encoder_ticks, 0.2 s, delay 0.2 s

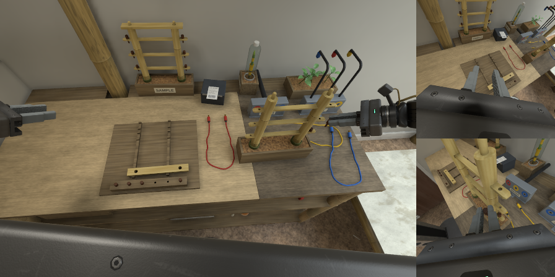R joints 80 65 -107 84 -24 38 -128, 559 -372 272, 27 77 -58, 94 -33 0, 11. L joints 90 105 -97 130 -33 0 -95, 423 454 396, 69 -38 -62, -48 -88 0, 31. Torso joints 914. Base. Head 5 57. Camera 119 6 796, 54 4 -84, 8 -100 0
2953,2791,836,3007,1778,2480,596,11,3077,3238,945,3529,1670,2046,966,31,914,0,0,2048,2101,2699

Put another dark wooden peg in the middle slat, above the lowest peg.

2955,2742,841,2936,1772,2506,600,0,3077,3238,945,3530,1669,2046,966,31,914,0,0,2048,2101,2699
